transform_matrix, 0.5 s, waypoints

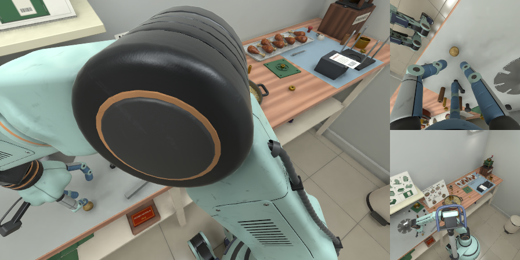R 340 347 74, 3 -13 -99, 97 22 0, 44, tips 0 -27 147, 13 14 156, -39 22 147. Base. Head -32 52. Camera 44 170 547, 52 -33 -79, -53 -85 0
matrix: -0.221 0.975 0.027 0.340 0.966 0.223 -0.129 0.347 -0.132 -0.002 -0.991 0.074; gripper: 0.044; thumb: 0.000 -0.027 0.147; index: 0.013 0.014 0.156; middle: -0.039 0.022 0.147
base: 0.000 0.000 0.000
head: -0.558 0.907

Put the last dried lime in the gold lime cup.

matrix: -0.235 0.972 0.027 0.334 0.964 0.236 -0.119 0.354 -0.122 -0.002 -0.993 0.054; index: 0.012 0.013 0.156; middle: -0.039 0.023 0.147
